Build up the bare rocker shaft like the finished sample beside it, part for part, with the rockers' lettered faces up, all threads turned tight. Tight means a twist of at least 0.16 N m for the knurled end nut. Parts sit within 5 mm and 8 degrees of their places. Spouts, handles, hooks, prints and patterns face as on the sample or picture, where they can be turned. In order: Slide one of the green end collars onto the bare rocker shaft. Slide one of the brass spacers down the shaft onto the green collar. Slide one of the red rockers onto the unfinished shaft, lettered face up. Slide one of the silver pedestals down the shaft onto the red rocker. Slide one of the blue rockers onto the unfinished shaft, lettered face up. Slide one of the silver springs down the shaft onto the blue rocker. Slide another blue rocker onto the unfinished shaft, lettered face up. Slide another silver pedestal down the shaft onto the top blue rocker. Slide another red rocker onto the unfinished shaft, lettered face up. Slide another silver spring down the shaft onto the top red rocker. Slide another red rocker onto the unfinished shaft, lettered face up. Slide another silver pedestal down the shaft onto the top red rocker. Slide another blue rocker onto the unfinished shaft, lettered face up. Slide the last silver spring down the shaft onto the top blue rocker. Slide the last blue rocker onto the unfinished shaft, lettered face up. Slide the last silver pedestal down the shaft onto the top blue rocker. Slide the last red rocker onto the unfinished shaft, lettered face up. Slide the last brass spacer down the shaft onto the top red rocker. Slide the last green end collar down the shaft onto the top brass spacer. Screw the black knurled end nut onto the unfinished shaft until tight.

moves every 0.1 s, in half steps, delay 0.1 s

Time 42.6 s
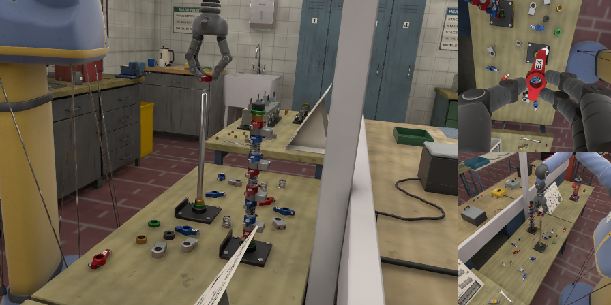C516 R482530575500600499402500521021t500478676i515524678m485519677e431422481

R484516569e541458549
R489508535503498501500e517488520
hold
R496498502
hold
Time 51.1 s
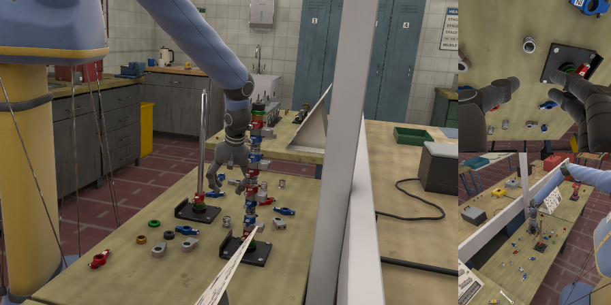C516 R507619561495595530401491513044t500466677i515533678m485533678e440464486

R620516520489494497500
R616524517495496498500
R611536511496496497500
R599546505496496497500
R572546501
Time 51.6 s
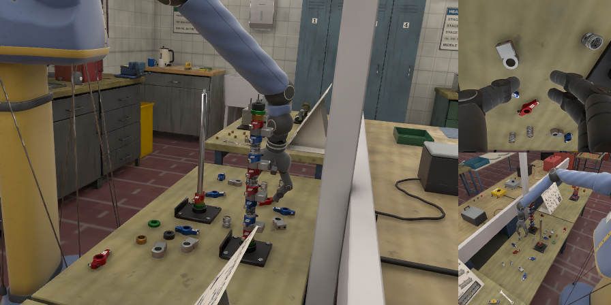C516 R538626564495597524401492509044t500466677i515533678m485532678e461470509

R544540498499498498500
R521524496
R504508498
hold
hold
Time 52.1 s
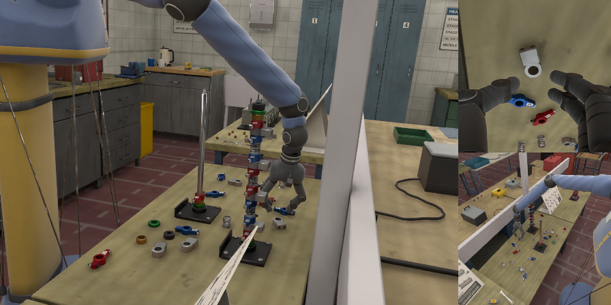C516 R547633563494597524401492508044t500466677i515532678m485532678e468478521

R500518504499496498500
R500538504499494498500
R497544504e512538537
R497534499
R499520503500500500500
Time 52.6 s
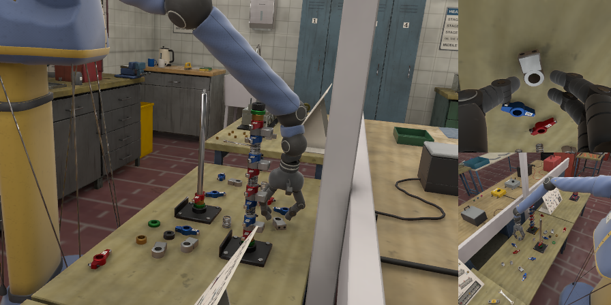C516 R547641564494597524400493505044t500466677i515532678m485532678e469482525

R496512500
R497506499
R498500501
hold
Rt500504500i500496500m500496500
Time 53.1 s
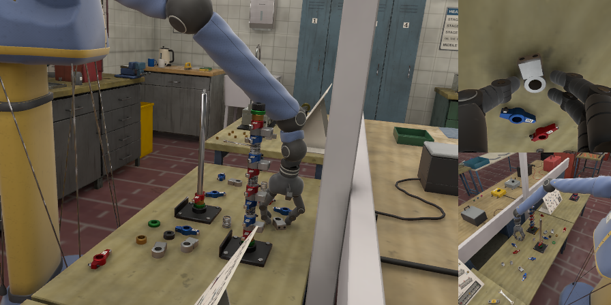C516 R547644564494597524400493505044t500466677i515532678m485532678e469485528

Rt500512500i500488500m500489500
Rt500512500i500488500m500489500
Rt500512500i500488500m500488500
Rt500501499i500498499m500497500
Rt500504498i500495498m500500499
